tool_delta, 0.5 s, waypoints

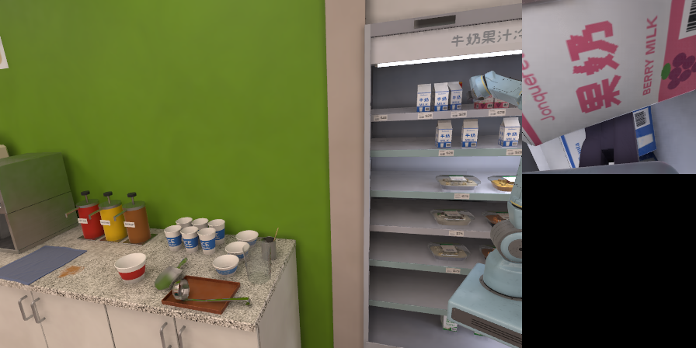R 949 112 1466, 30 34 89, 3 93 -36, 0. Base. Camera 777, -2 25 97, 100 8 0

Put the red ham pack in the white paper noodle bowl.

R494499500500500399500
